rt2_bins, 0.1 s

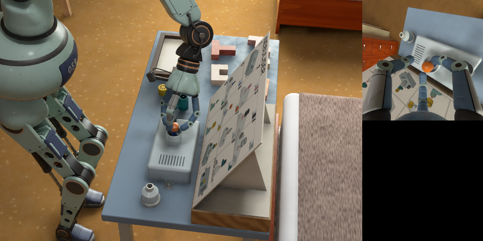R 451 -259 138, -15 -54 -83, 15 81 -56, 42, tips 0 -29 147, 25 15 147, -25 15 147. Base. Camera 690 -1358 1237, -14 71 -69, 98 18 -1

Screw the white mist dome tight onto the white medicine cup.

0 128 127 132 128 128 128 173 128 125 128 130 129 128 126 129 128 128 128 128
